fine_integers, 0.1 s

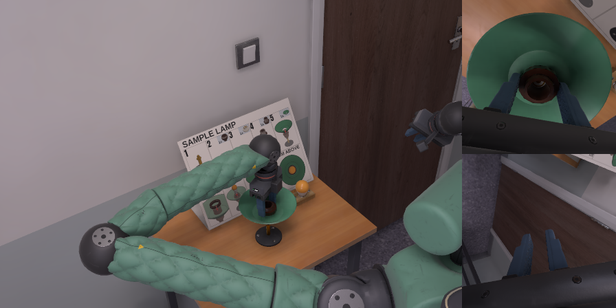R 565 -109 287, 68 18 -71, 36 76 54, 20. L 515 335 131, -1 0 -100, 77 -63 0, 54. Camera -622 494 1220, 79 -5 -61, -11 -99 -7
56459,-10874,28725,7258,23149,5364,2010,51501,33488,13130,28393,13440,-117,5361

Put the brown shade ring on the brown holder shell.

56472,-10855,28701,7255,23156,5364,2010,51535,33507,13074,30815,6155,-121,4392
